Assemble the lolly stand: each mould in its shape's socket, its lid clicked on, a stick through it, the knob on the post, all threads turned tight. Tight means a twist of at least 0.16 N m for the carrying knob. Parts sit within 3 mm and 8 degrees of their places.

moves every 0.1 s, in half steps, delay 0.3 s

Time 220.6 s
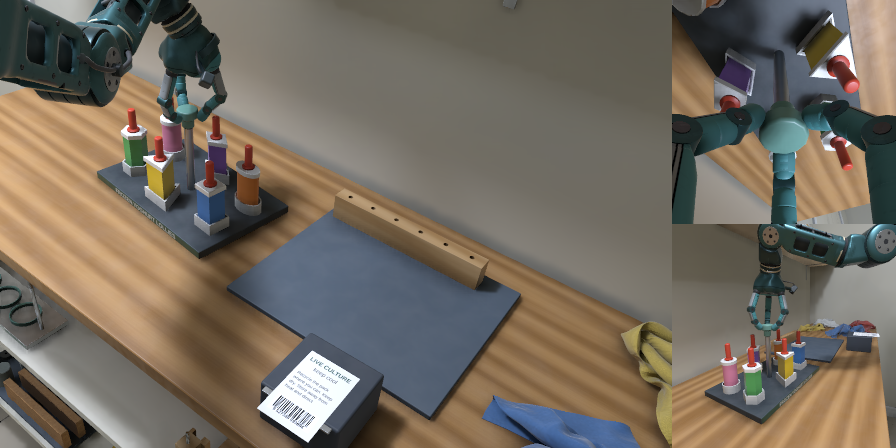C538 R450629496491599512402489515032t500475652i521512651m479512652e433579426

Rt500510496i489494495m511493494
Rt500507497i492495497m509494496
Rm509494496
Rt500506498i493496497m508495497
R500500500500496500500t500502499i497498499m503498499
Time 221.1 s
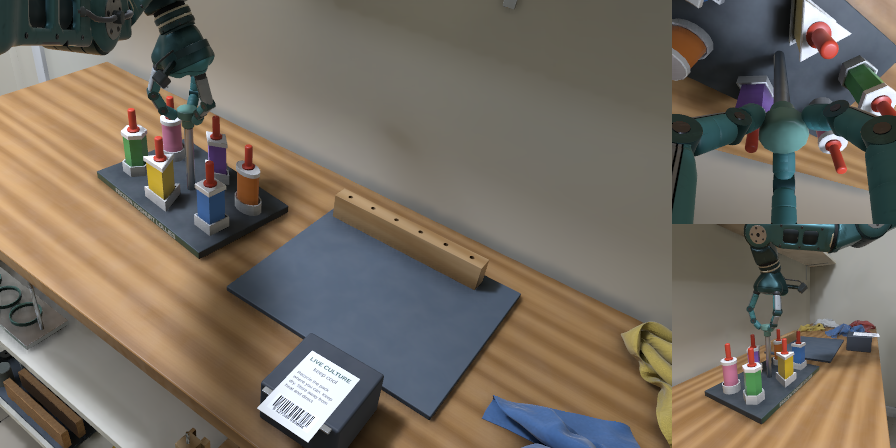C538 R450629496498599515424489564032t500475652i521512651m479512651e432566433

R500500500500486500500t500499500i500500499m500500499
R500500500500456500500t500499500i501501500m499501500
R500500500500422500500t500498500i501501500m498501500
R503500501502406499500i502501500
R503500501502402499500t500499500
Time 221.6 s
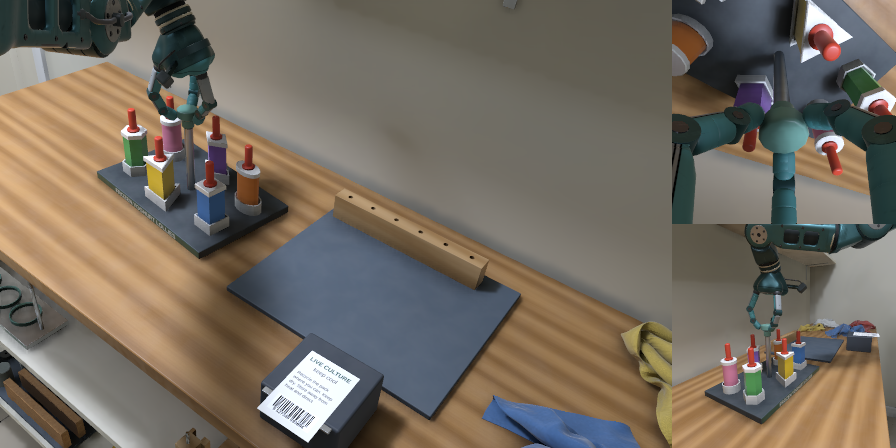C538 R450628496497599514419489557035t500474652i522513652m478513652e432566433

R503500501500402500500
R502500499500402500500t500499500i501501500m499501500
R500500500500402500500
R501500502500402500500t500499500i502501500m498501500
R501500502500402500500
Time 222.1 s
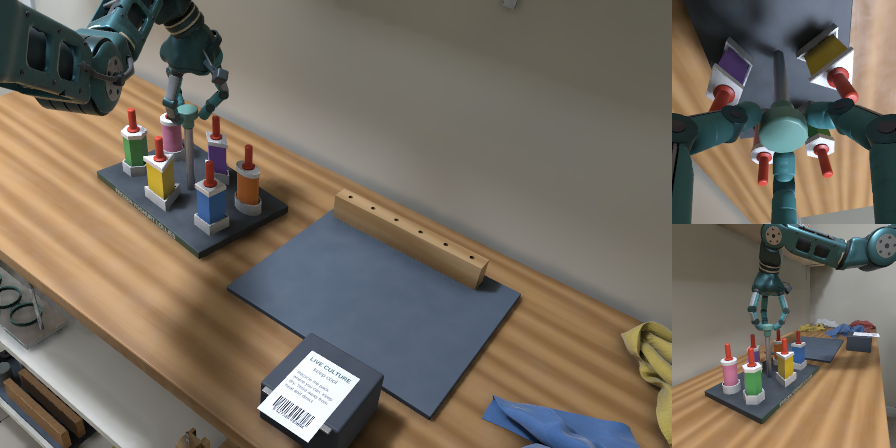C538 R450628496487599507404489476038t500472652i524514652m477514652e433581424

R503500501503410501500i501501500
R503500501503444501500i501500501
hold
R500500500500496500500
Rt500499500
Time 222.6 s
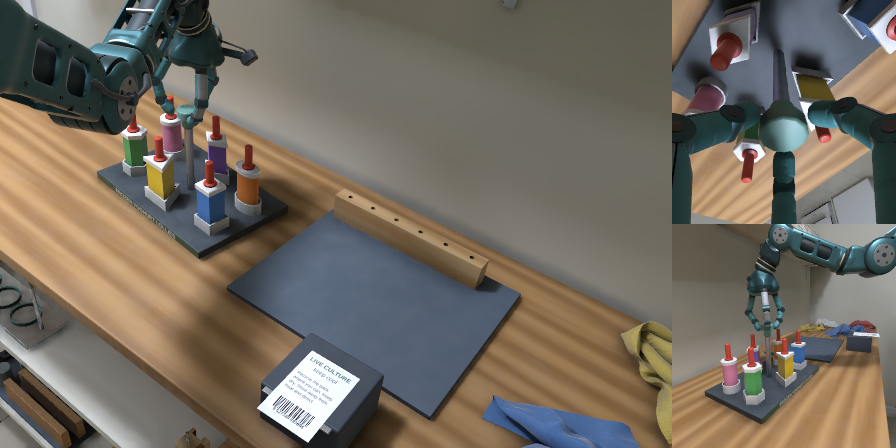C538 R450628496486599495454489412042t500471652i525515652m475515652e438585421

hold
Rt500502500i497499500m501499500
R501500497500494500500t500504500i495497500m503498500
R501500497500490500500t500504500
R500500500500496500500t500504501i496498500m503498501
R500500500500510500500t500499500m503498501
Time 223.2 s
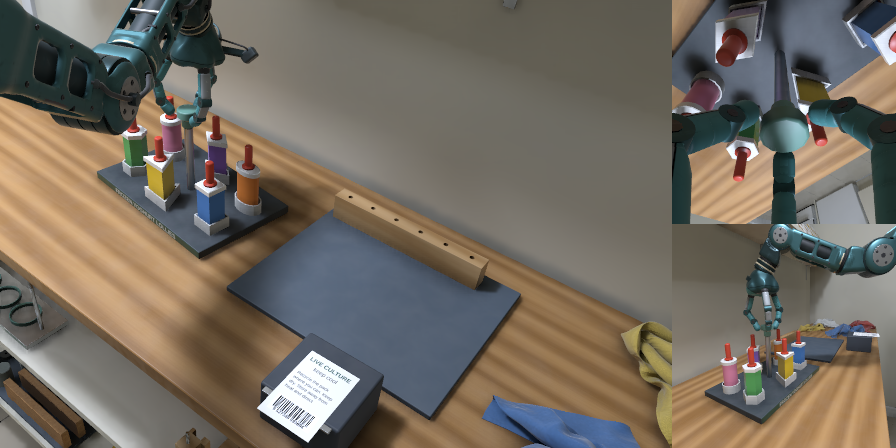C538 R450628497486599495458489410042t500470652i526515653m475515652e439585420

R499500498500546500500t500502499i496498498m502499499
R498502496498580501500t500507497i490494495m508495496
R499502498500598500500t500513495i485491493m513492493
R499500498500602500500t500514495i484491493m515491493
R499500498499600498500i485491493
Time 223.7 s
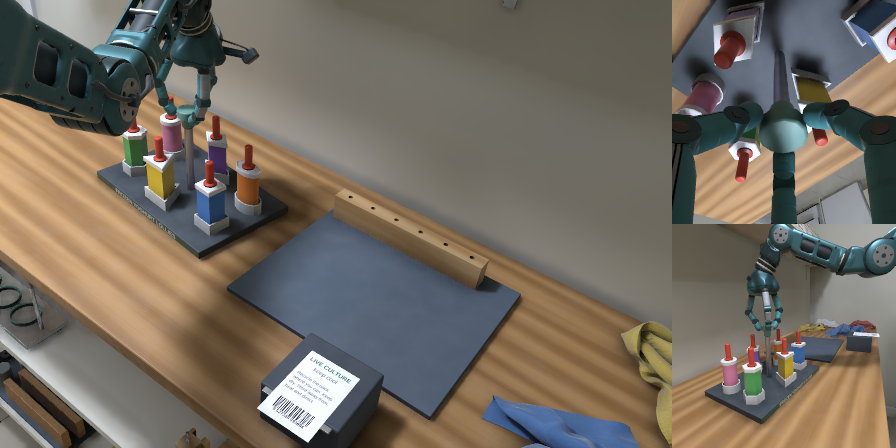C538 R450628496485599496449489415035t500473653i521512653m478513653e438585420

R497500499499600498500
R497500499500600500500
R499500498498602501500
R500500500498600501500
R500500500500594500500
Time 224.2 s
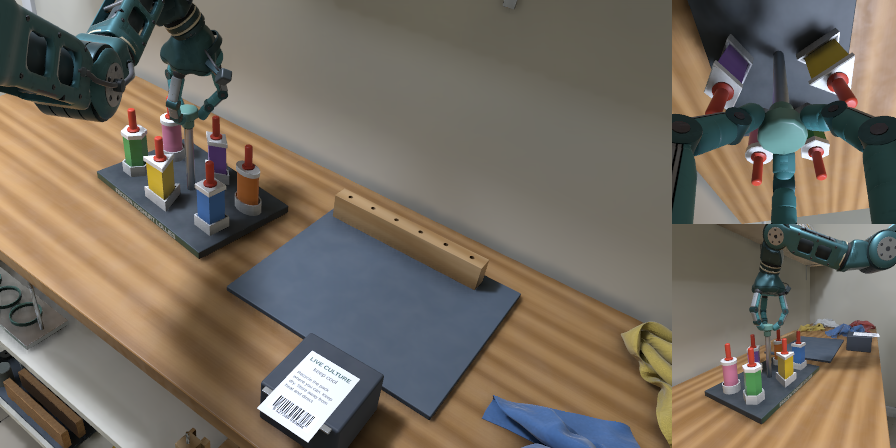C538 R450629496488599509401489487031t500475652i520511652m479512652e433581424

R499498498500560500500
hold
R502500499500504500500
R502498499500500500500
hold
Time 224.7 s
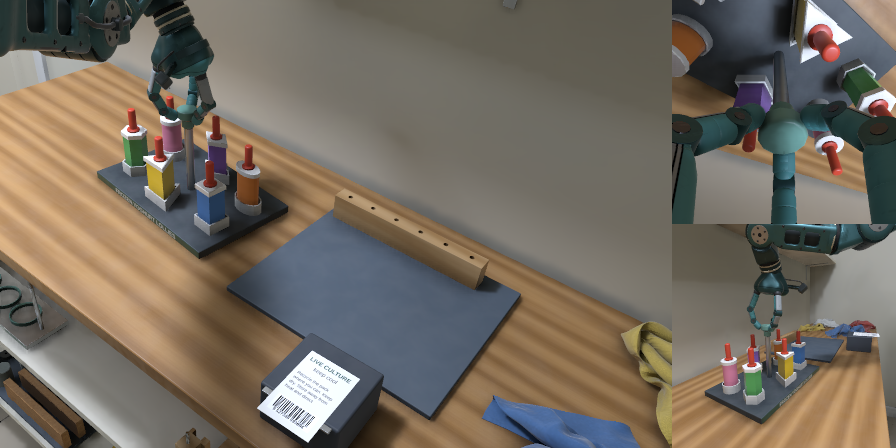C538 R450629496499599515423489563031t500475652i520511652m479512652e432567432

R502500499
Rt500509496i489493495m511493494
R502500499500496500500t500503499i496498499m504498499
R502500499500486500500t500499500i501500500m499500500
R502500499500454500500t500499500m499501500
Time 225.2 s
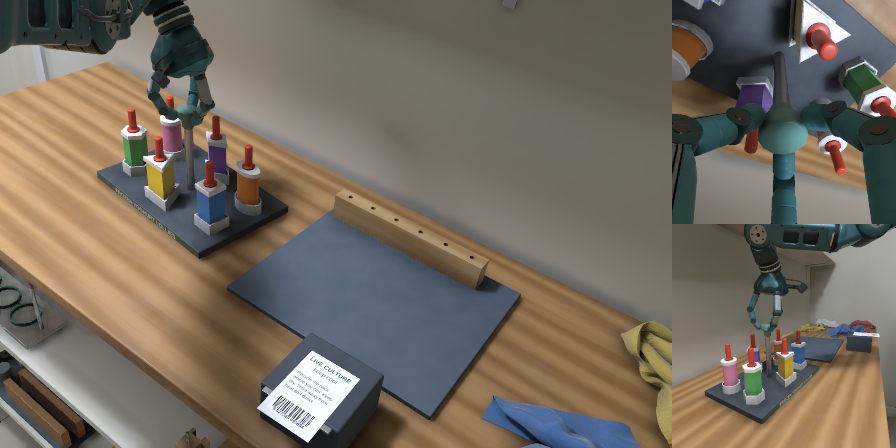C538 R450629496499599515424490564031t500475652i520511652m479512652e432565433

R503500501501422502500t500498500i501501500m499501500
R503500501501406502500t500498500i502501500m498501500
R503500501502402499500t500498500
R503500501502402499500
R503500501502402499500i503501500
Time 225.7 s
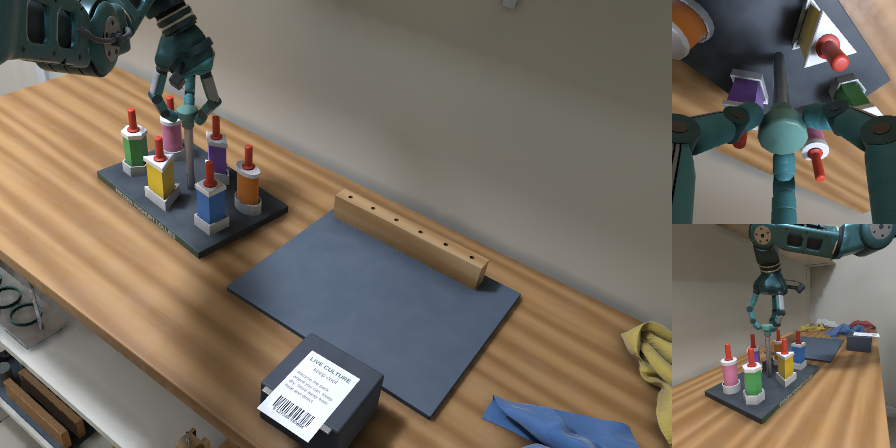C538 R450629496493599513408489537036t500473652i521512652m477513652e432573429

R501500502502402499500m499501500
R500500500500404500500
R500500500500404500500t500499500
R503500501502408499500
R503500501502442499500
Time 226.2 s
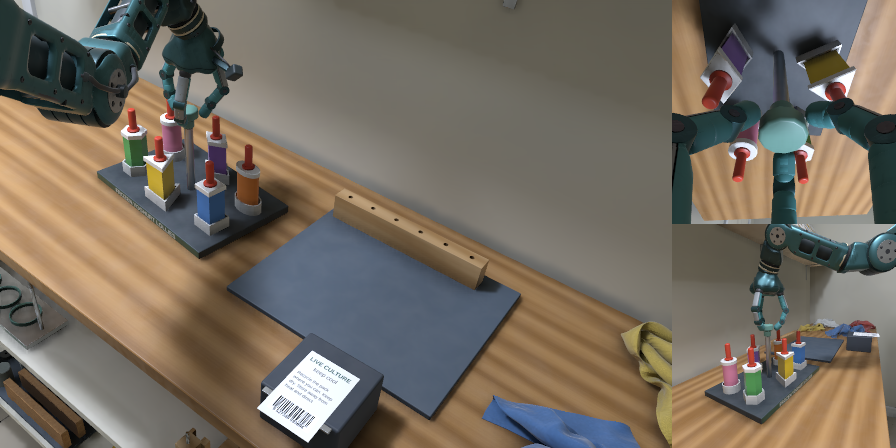C538 R450629496485599504413489451040t500471652i524514652m475514652e435584421

hold
Ri501500500
R499500498501500502500
hold
hold
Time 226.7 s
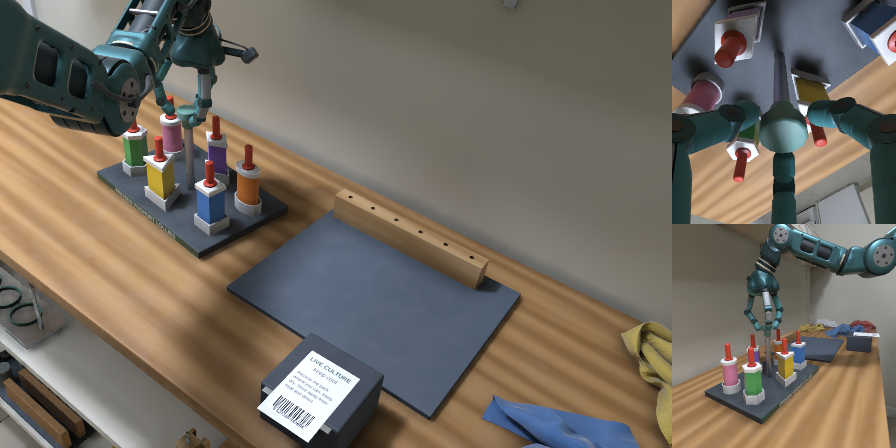C538 R450628496486599495457490410042t500470652i525514652m474515652e439585420

R500500500498494501500t500503500i498499500m502499500
R501500502498490501500t500505500i496498500m504498500
R501500502500496500500
R500500500500510500500t500505500i496497500m504498500
R499500498500546500500t500503499i497498499m503498499
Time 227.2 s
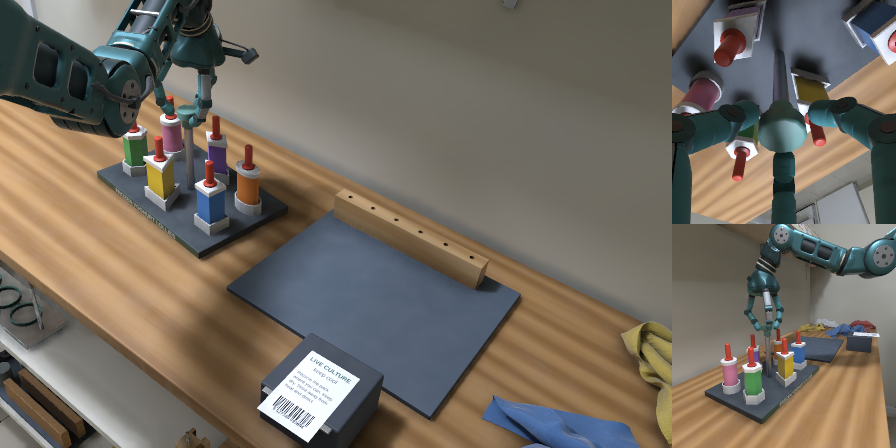C538 R450629496485599495459489410042t500471652i526515652m475515652e439585420

R498500496499580498500t500507497i492495496m509495496
R498500496499596498500t500511495i487492493m514492493
R498500496500600500500t500513494i485492492m515491492
R498500496500602500500i486492493m514492493
R498498496499602498500t500512495i487492494
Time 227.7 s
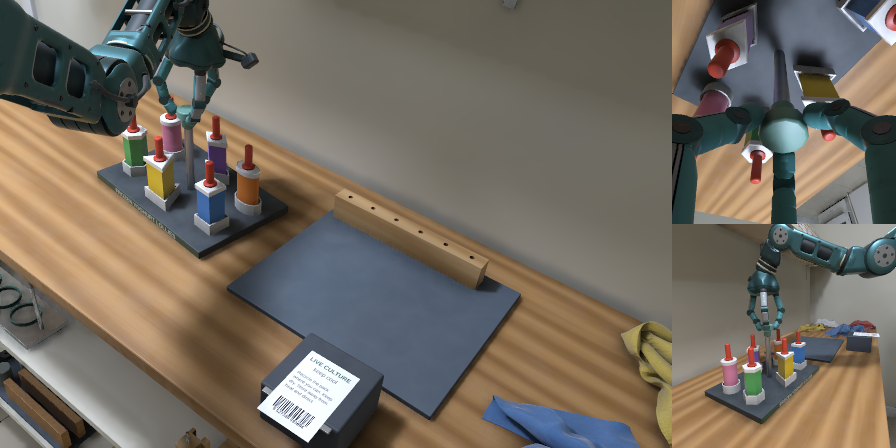C538 R450629496485599499435489425034t500474653i521512652m478513652e437585420

R499498498497600499500
R497498499498600501500
R497498499500600500500
R499498498500594500500
R499498498500560500500
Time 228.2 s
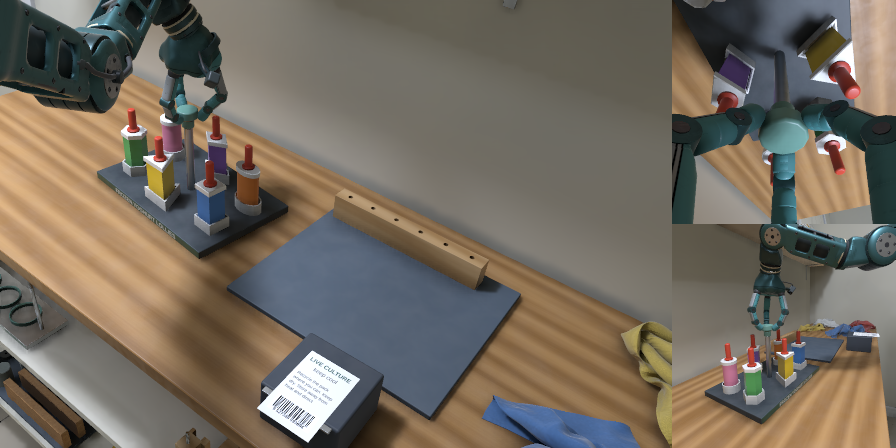C538 R450629496490599511401489506032t500475652i521512651m479512652e432579426

hold
hold
R501498497
R501498497500500500500
Rt500509496i490494495m510493495
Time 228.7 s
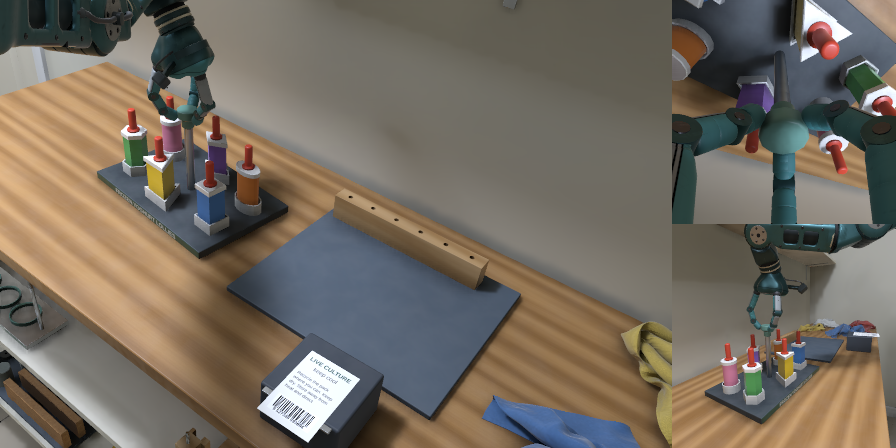C538 R450629496499599515424489564032t500475652i521512651m479512652e432566433

R499498498500496500500t500503499i496498499m504498499
R501498497500486500500t500499500i501500500m499500500
R502498499500454500500t500499500i501501500
R502500499501422502500t500498500i502501500m499501500
R503500501501404502500t500498500m499501500
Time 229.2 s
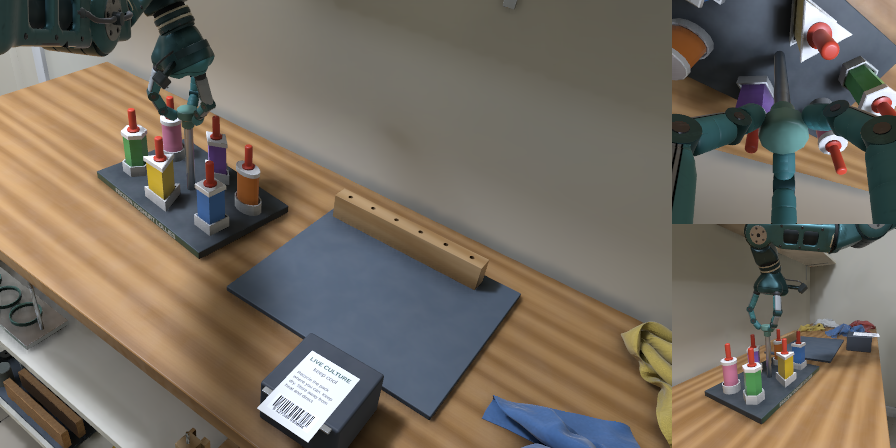C538 R450629496499599515423489563033t500475652i521512652m478512652e432566433

R503500501500402500500
R503500501500402500500
R503502501502402499500t500499500i502501500m499501500
R501500502502402499500m498501500
R500500500500404500500t500499500
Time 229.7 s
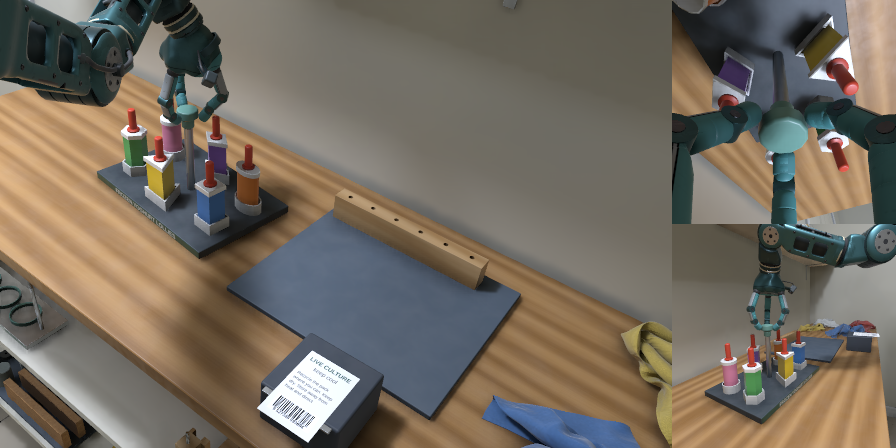C538 R450629496488599509401489494038t500472652i523513652m477514652e433579426

R500500500500404500500i501501500
R501500502502410499500
R501500502502442499500
R503500501501478502500
hold
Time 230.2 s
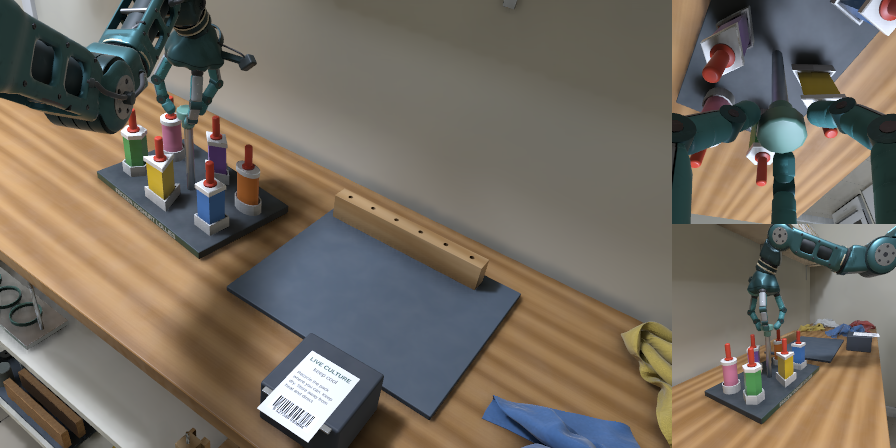C538 R450629496485599496442489419041t500471652i525514652m475515652e437585421

R500500500500500500500
R499500498t500502500i499499500m502499500
R499500498500494500500t500504500i497498500m504498500
R499500498500490500500
R500500500500496500500t500501500i497498500m504498500
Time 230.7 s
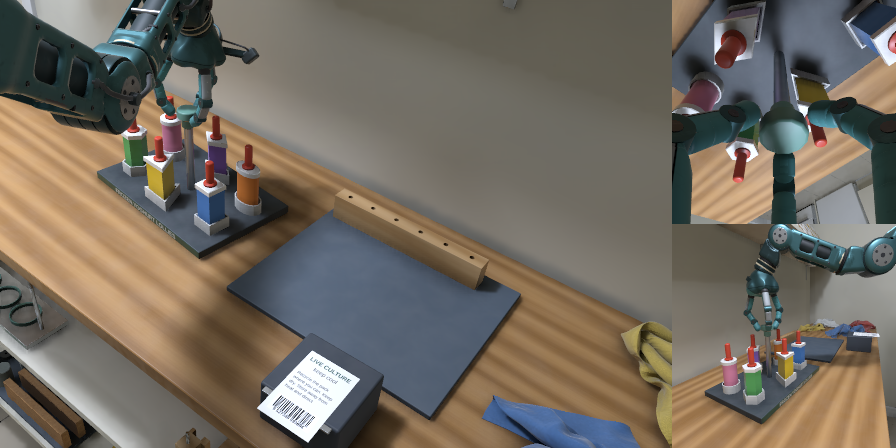C538 R450629496486599494458489410042t500471652i525515652m475515652e439584421

R499500498500510500500t500499500i497498500
R498500496500546500500t500504499i496498499m505497498
R498500496500580500500t500508497i492496497m509495496
R501500497500598500500t500512496i490494495m511494495
R501500497500600500500t500513495i489494494m512493494
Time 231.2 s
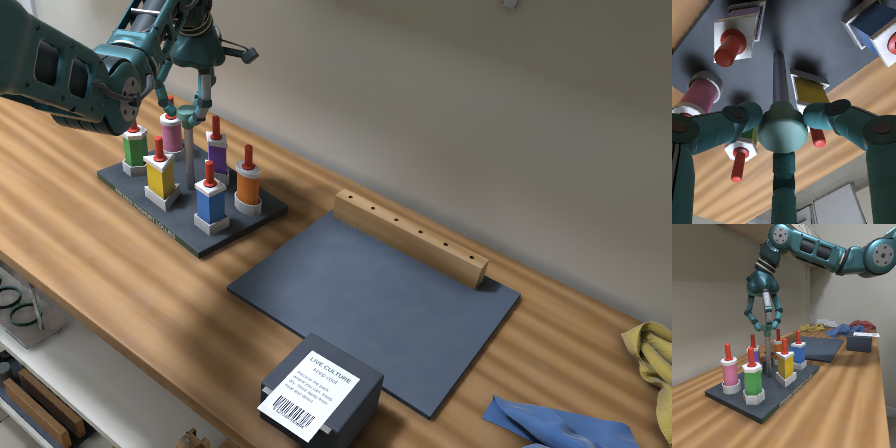C538 R450629496486599495455489411035t500472652i522513652m478513653e439585420

R499500498500600500500t500513495i488493494m513492493
R499500498497602499500t500513495m514491493
R499500498498602501500i488493494
R499498498498600501500
R499498498500600500500
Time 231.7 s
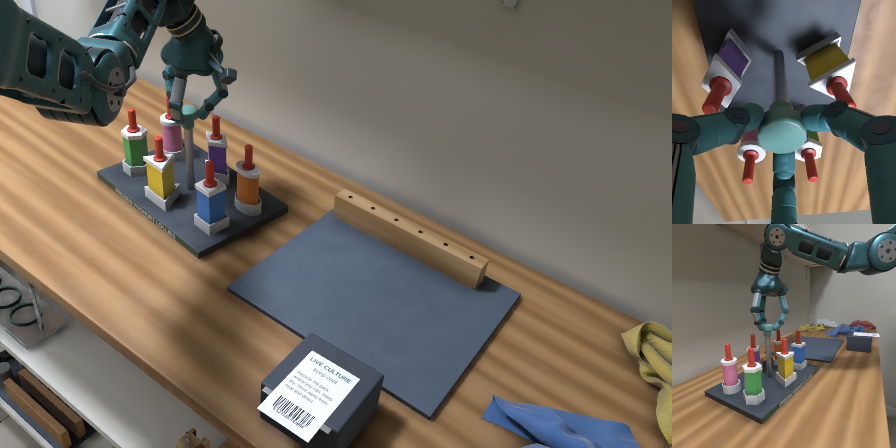C538 R450629496487599508403489478032t500474652i520511651m480512651e434583422

R500500496500594500500
R500498496500560500500
R502498495498522501500
hold
Ri488492494m514491493
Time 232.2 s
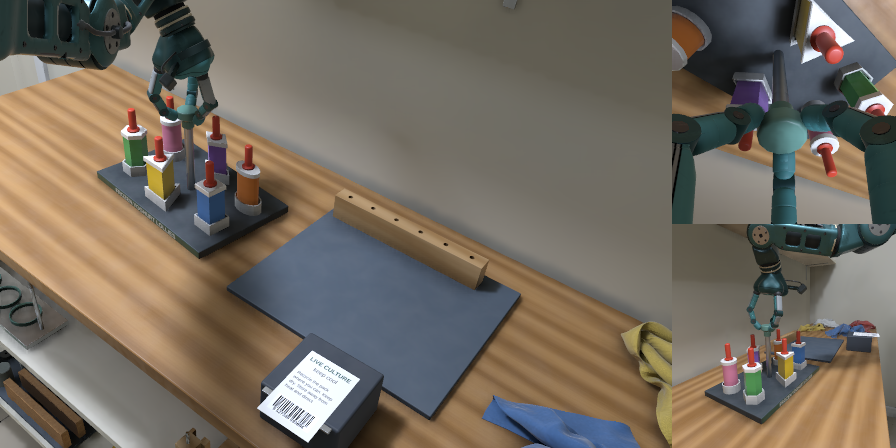C538 R450629496498599516421489561031t500474652i520511651m479512652e432569431

R501498497500500500500i488492494m514490493
Ri489492494m514490493
Ri489492494m514490493
Ri489492494m513490493
Rt500511495i490493495m512492494
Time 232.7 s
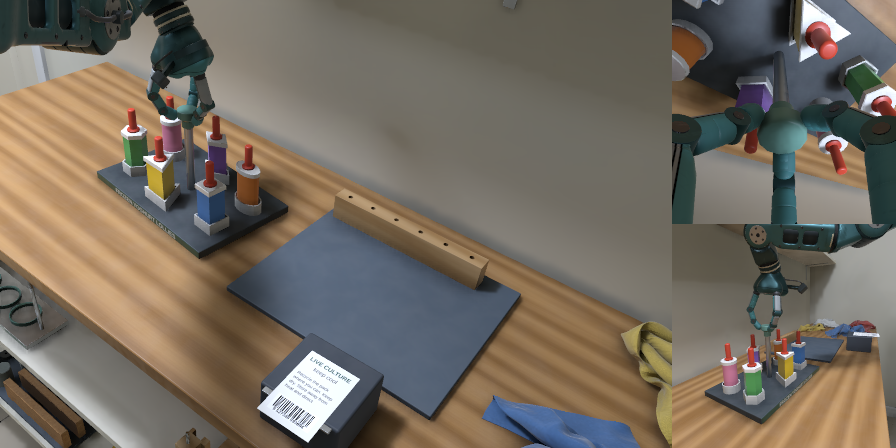C538 R450629496499599515424490564031t500474652i520511651m480512652e432566433

R502498495501496502500t500505498i496497498m505496498
R503498497501490502500t500499500i501500500m499500500
R503498497501460502500
R504500498500426500500t500498500i501501500m499501500
R502500499500406500500t500498500i501501500m499501500
R501500502500400500500
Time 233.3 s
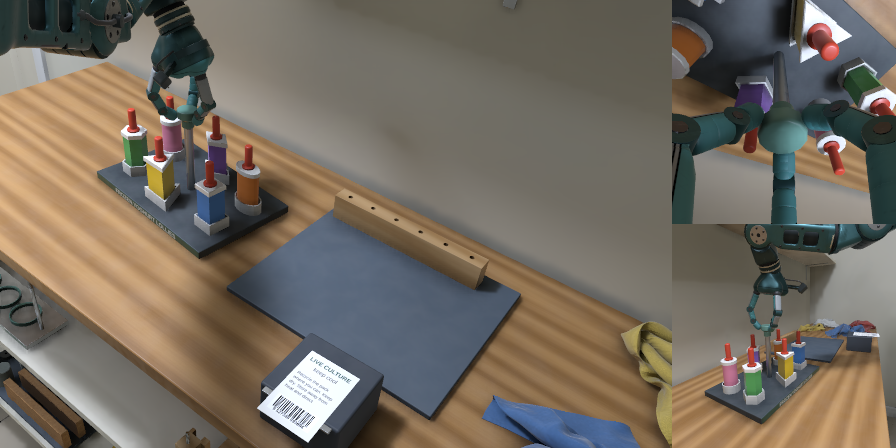C538 R450629496498599515421489560034t500474652i521512651m478513652e432567433

R501500502502400499500m500500499
R502500504502402499500
R501500502502402499500i501501500m499500500
R503498501503402501500i502501500
R503500501501402502500i502501501m499501501
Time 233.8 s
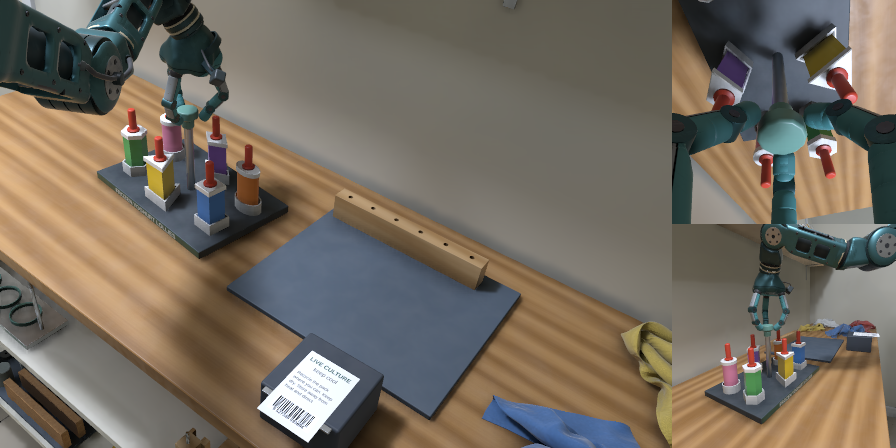C538 R450629496488599507403489480038t500471652i522513651m476514652e433581424

R502500504500406500500t500499500
R501500502502436499500
R500500500503472501500i501501500m499500500
hold
hold
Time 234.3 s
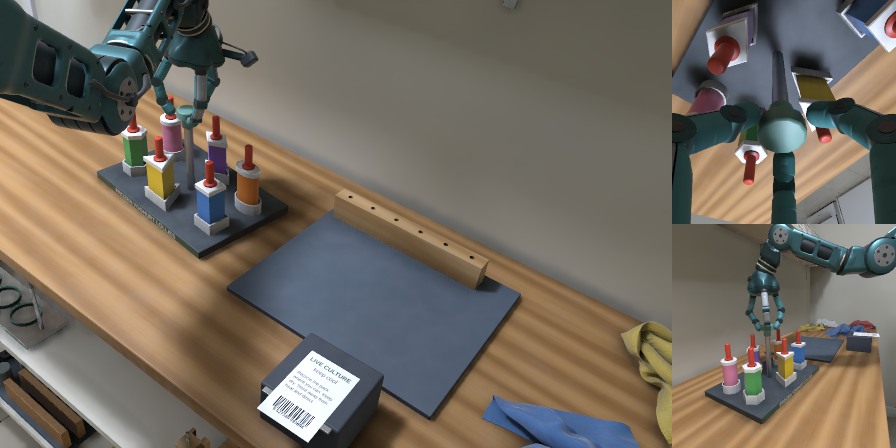C538 R450629496486599495452489413041t500471652i525514652m475514652e438585420

hold
hold
R503500501500494500500t500504500i497498500m504498500
R503500501500490500500i496498500
R501498502500496500500t500504500m504498500
R500498500500510500500t500501500i496498500m504498500
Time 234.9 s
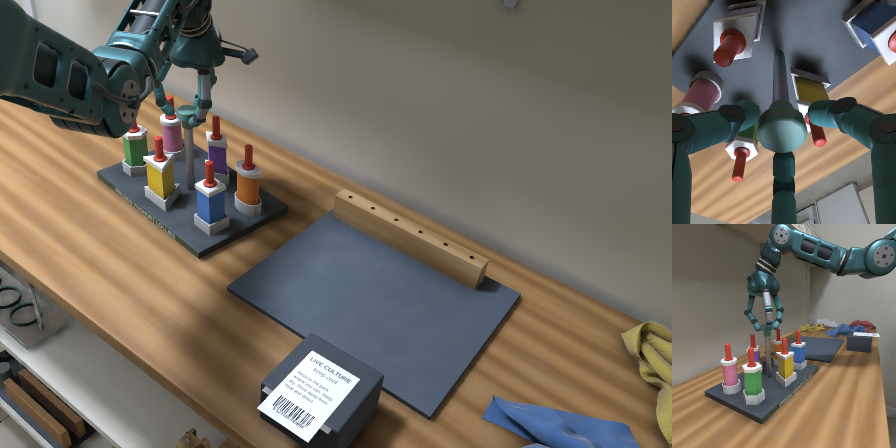C538 R450629496486599495457490410042t500470652i525515652m475515652e439585420

R499500498500546500500t500503499i497498499m505497498
R501500497499580498500t500505498i494496497m508495496
R499500498499598498500t500507497i493496496m509495495
R499500498500600500500t500508497i492495496m510494495
R499500498500600500500t500509497i491495496m511493495
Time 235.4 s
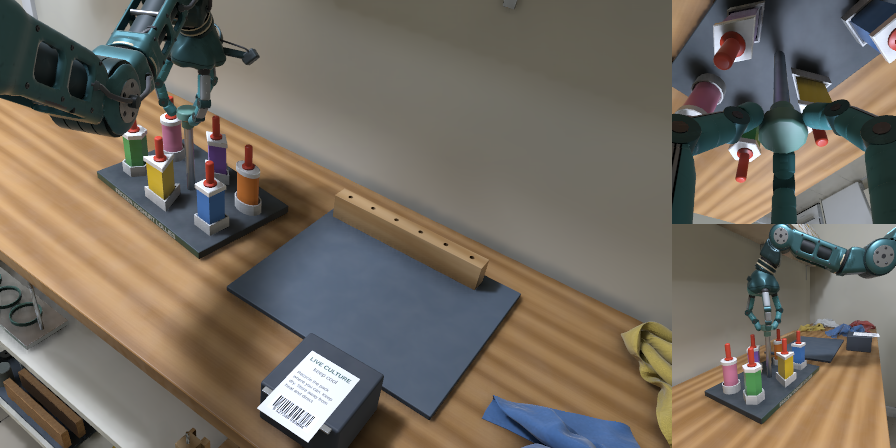C538 R450629496485599497449489415034t500474652i521512652m478513653e438585420

R499498498500600500500t500510496i489494495m513492494
R499498498500602500500t500511496i488493495m515491493
R500498500498602501500t500511495i487492494
R500498500498602501500
R500498500500594500500m515491493
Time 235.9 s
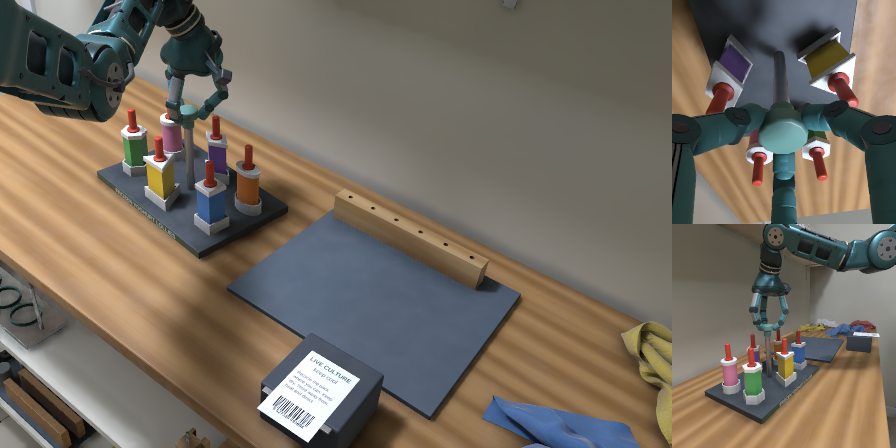C538 R450629496488599510401489488032t500475652i520512651m479512652e433582424

R502498499499560498500
hold
hold
hold
R504498498501496502500t500506498i493496497m508495497
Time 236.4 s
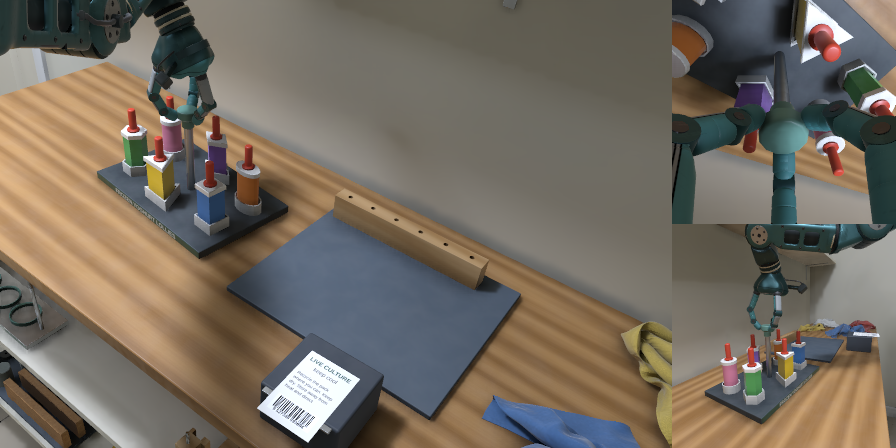C538 R450629496499599515423490563031t500475651i520512651m479512652e432565433

R502498499501486502500t500499500i499500500m501500500
R503498501501454502500i501500500m499500500
R504500500501420502500t500498500i501501500m499501500
R504500500502404499500i501501500m498501500
R503500501502402499500t500499500
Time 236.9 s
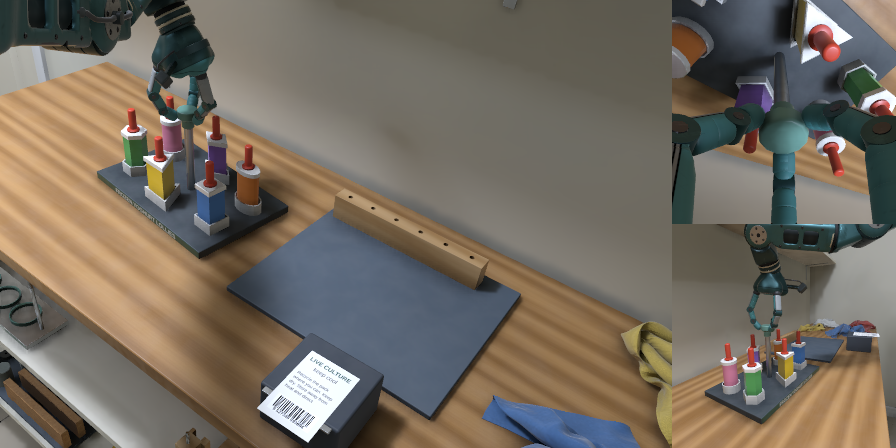C538 R450629496497599514419490558034t500474652i521512652m478513652e432566433

R501502502500402500500i500500499
R501502502500402500500
R501500502502402499500t500501500
R503500501503402501500
R502500499501404502500
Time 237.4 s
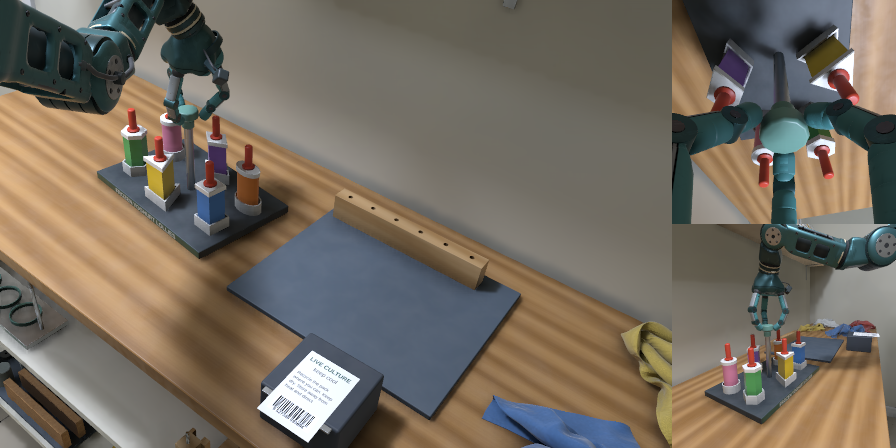C538 R450629496487599507403489476037t500473652i523513651m476514652e433581424

R501500502500410500500
R501500502502442499500
hold
Ri501501501m499500500
R499500498500500500500t500499500
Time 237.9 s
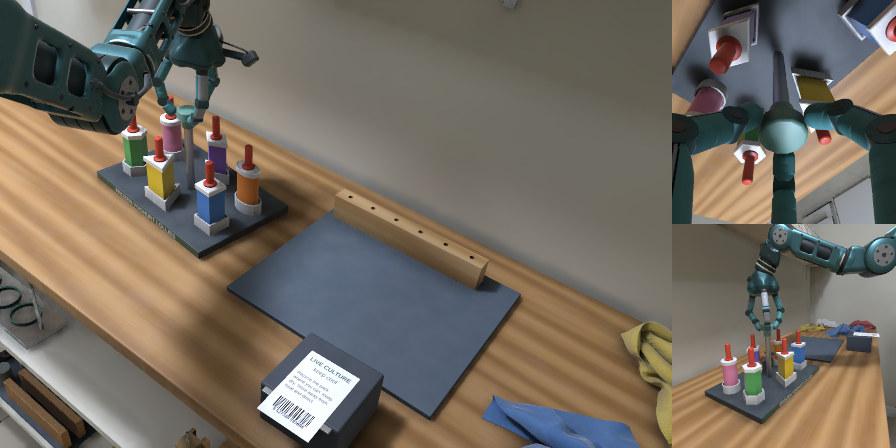C538 R450629497486599495454489412037t500473652i523513651m476514652e438585421

hold
Ri501501500
R500500500t500501501i499499501m503499500
R500500500500494500500t500503501i497498501m504497500
R498500501500490500500
R500500500500496500500t500501499i498499499m502499499
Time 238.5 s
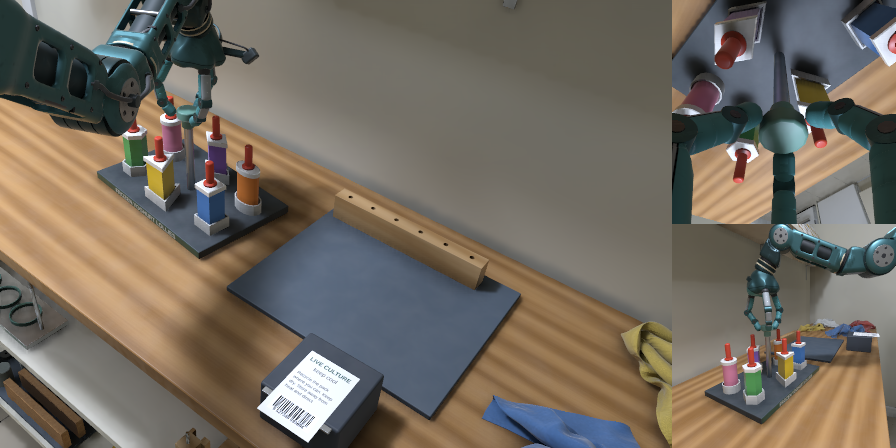C538 R450629496486599495457490410039t500473652i524514652m476514652e439585420

R499500498500510500500t500505498i494496497m507496497
R499500498498544501500t500508496i489494494m511494494
R499500498498580501500t500509497m512493495
R501500497500598500500t500511496i489493495m512493494
R499498498502600499500t500511496i487493495m514492494
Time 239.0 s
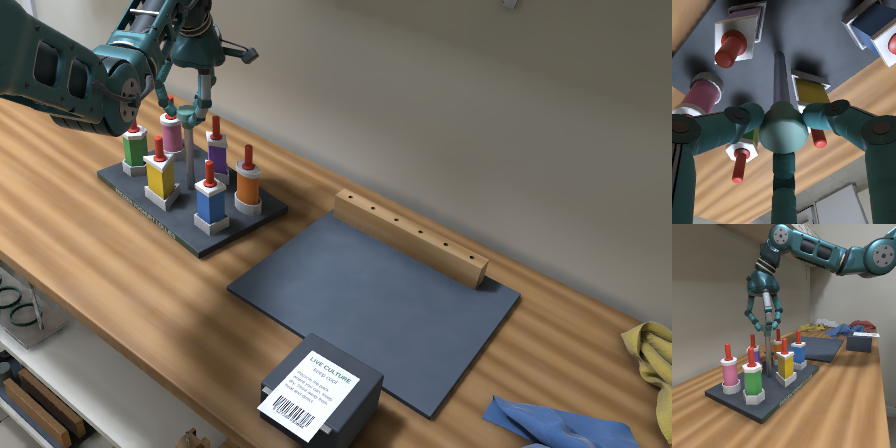C538 R450629496486599495455490412033t500474652i521512652m478512652e439585420

R499498498500600500500t500513495i486492494m516491493
R499498498498602501500
R499498498497602499500
R499498498499600498500
R497498499500600500500
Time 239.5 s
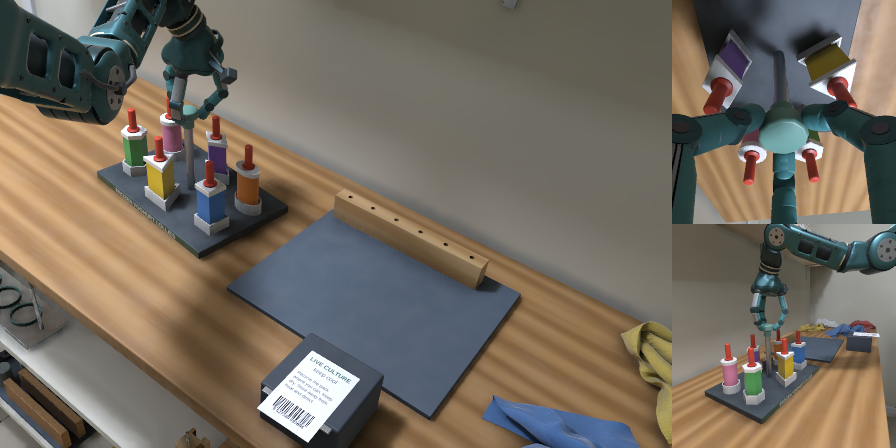C538 R450629496487599508403489479032t500475652i520512652m479512652e434583422

R499498498500594500500
R499498498500560500500
hold
hold
R502498499500500500500
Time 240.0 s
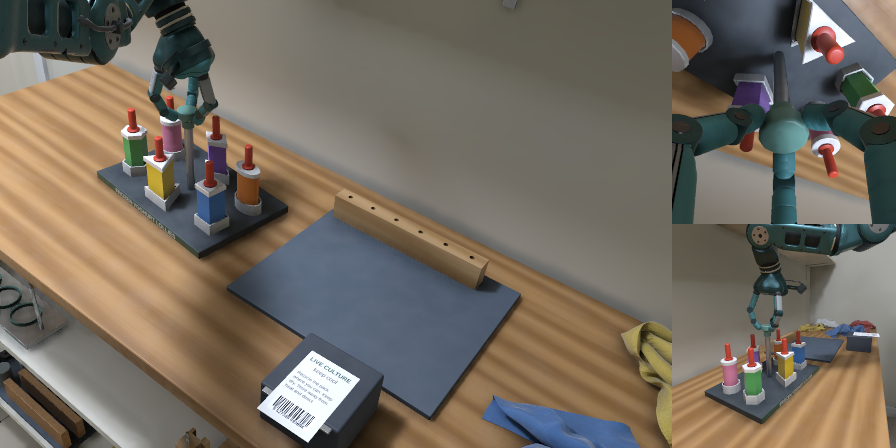C538 R450629496498599515422489561031t500475652i520512652m479512652e432568432

hold
hold
R502498499500496500500t500509496i489493495m512492494
R502498499500486500500t500503499i496498499m504497499
R502500499501454502500t500499500i501500500m499500500
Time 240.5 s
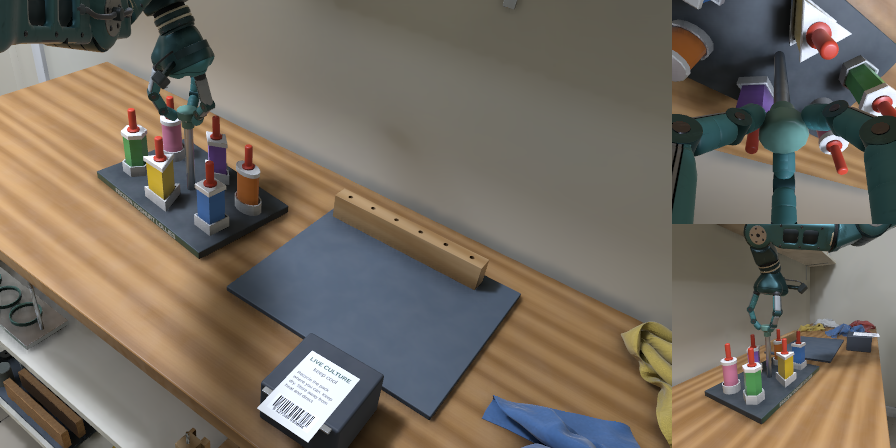C538 R450629496499599515424490564031t500475652i520512652m479512652e432565433

R503500501501422502500t500499500i501501500m499501500
R503500501502406499500t500499500i502501500m498501500
R503500501502402499500t500498500i502501500m498501500
R503502501502400499500t500498500
R501502502500402500500
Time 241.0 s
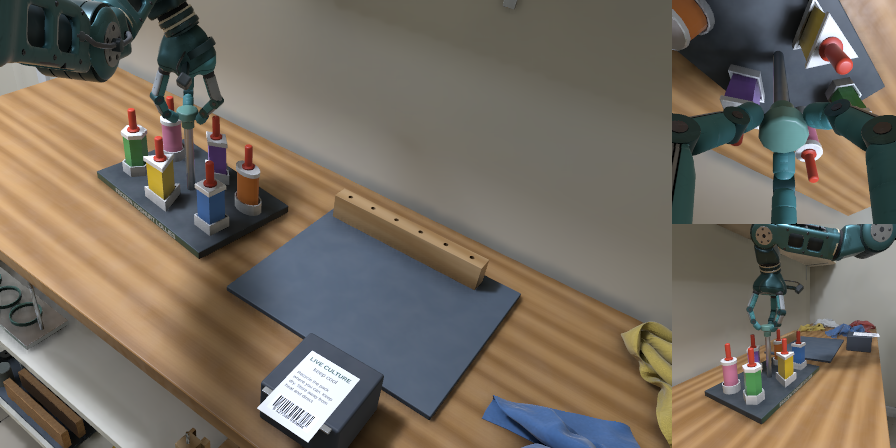C538 R450629496492599513405489530035t500474652i522513652m478513652e432573429

R500500500500402500500i502501500m498501500
R503498501500402500500t500499500
R503500501502402499500
R501500502503410501500
R501500502501442502500
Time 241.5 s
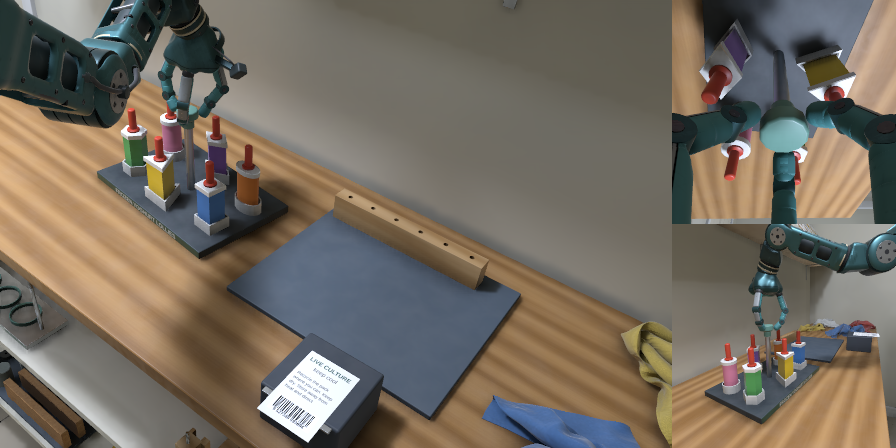C538 R450629496485599502418489444040t500471652i524514652m475514653e435584422

hold
hold
hold
R499500498502494499500t500504500i496498500m505497500
R498500496500490500500
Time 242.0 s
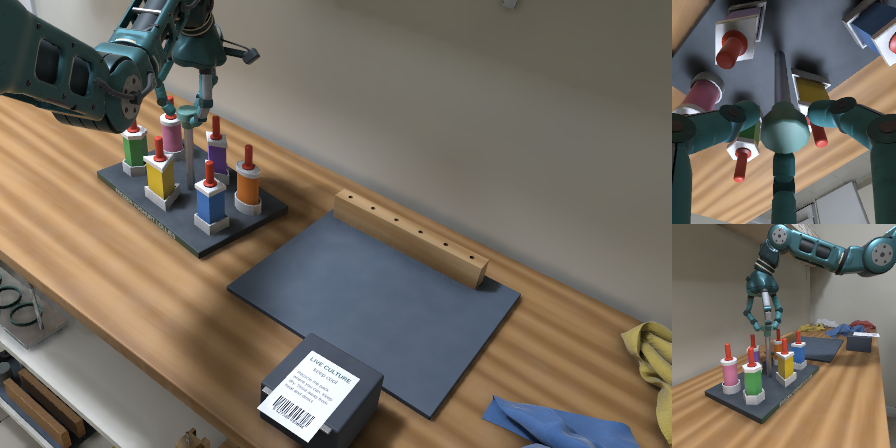C538 R450629497485599494458489410042t500471652i525515652m475515653e439584421

R499500498500496500500t500504500i496498500
R500500500500510500500t500501500i499499500
R499500498500546500500t500505498i494497497m507496497
R498500496500580500500t500509497i489493495m512493494
R498502496500596500500t500512495i486492493m515491492
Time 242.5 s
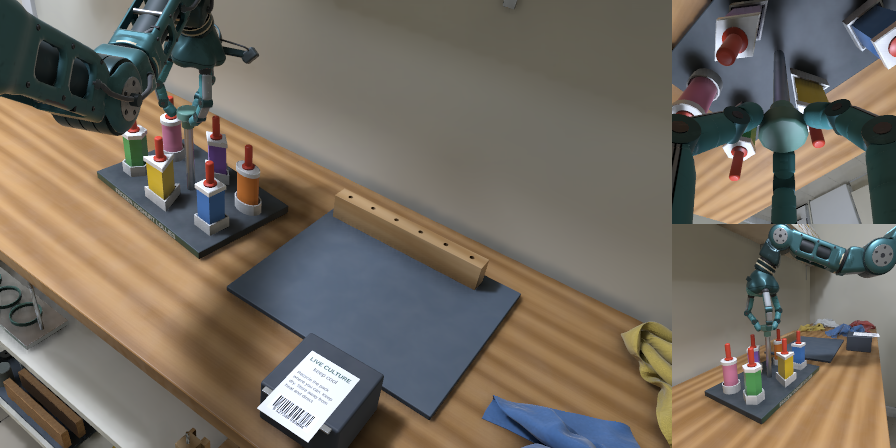C538 R450629496486599495460489409035t500474653i522513653m478513653e439585420

R499500498498600501500t500513495i486492493m515491492
R499500498498602501500
R498500496499602498500
R498500496499600498500
R499500498498600501500
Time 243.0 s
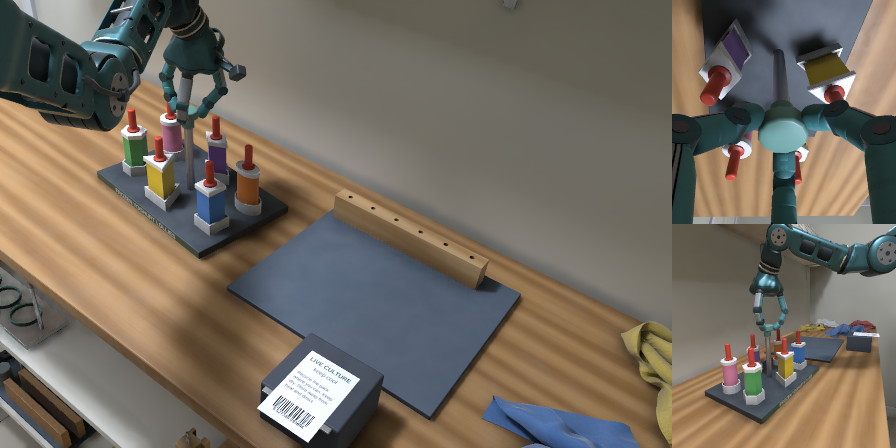C538 R450629496485599506409488461032t500475652i520512651m480512652e435584421

R499500498498600501500
R498500496500594500500
R498498496500560500500
hold
R501498497
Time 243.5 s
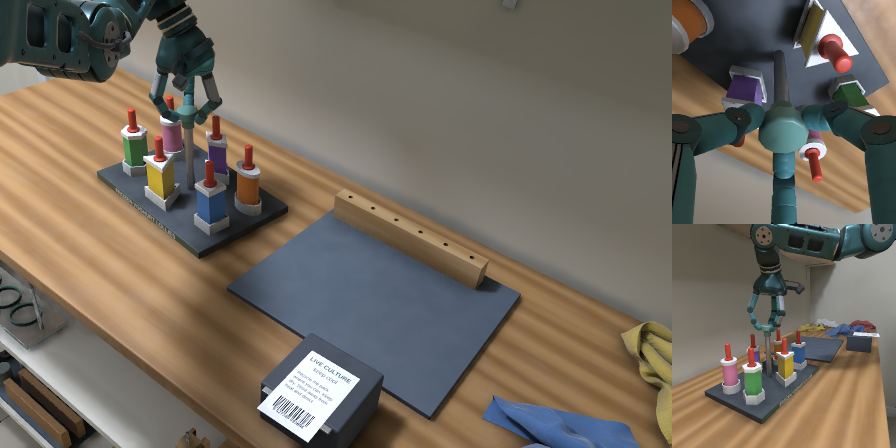C538 R450629496496599515414489549031t500475652i520512651m480512652e432573429

hold
hold
R501498497500500500500
hold
hold
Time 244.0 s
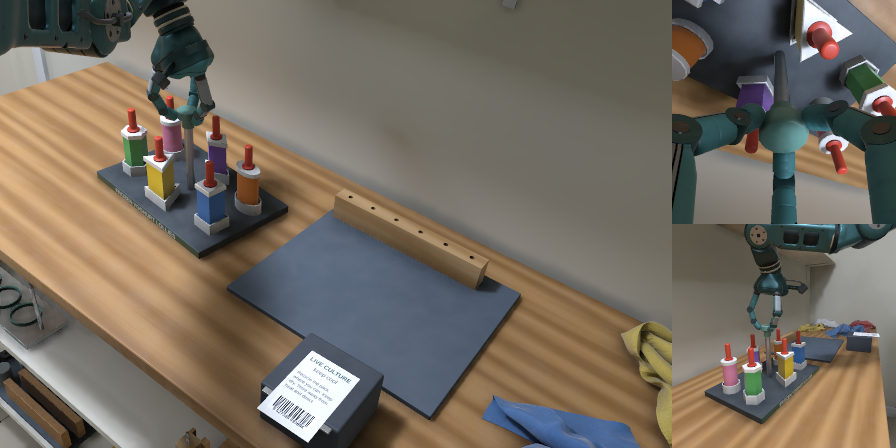C538 R450629496499599515424489564031t500475652i520512651m479512652e432566433

hold
R501498497501494502500t500510496i489493495m513492494
R501500497501484502500t500504498i495497498m506497497
R501500497501454502500t500499500i501500500m499500500
R502500499500420500500t500499500
R502500499500404500500t500499500i502501500m499501500
